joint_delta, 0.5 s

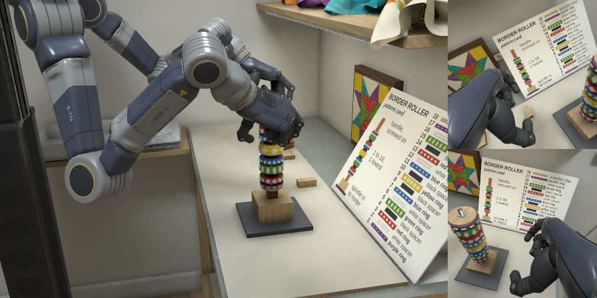R joints 58 30 -26 105 50 -97 5, 468 -310 251, 4 47 -88, 100 -9 0, 38, tips 15 10 114, 15 83 115, 6 43 74, -10 40 66, -22 39 59. L joints 17 47 -62 96 24 -72 54, 533 -45 235, 5 -35 -93, -99 13 -10, 33, tips 16 -14 109, 15 -80 110, 7 -43 74, -10 -40 66, -21 -39 60. Torso joints 647. Base. Camera 290 -1111 544, 10 93 -35, 99 -13 -5

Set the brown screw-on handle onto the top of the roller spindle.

R500501500500500499501501t500500500i499500500m500500500r500500500l500500500 L670513442409697632101501t500499500i500500500m500500499r500500499l500500500
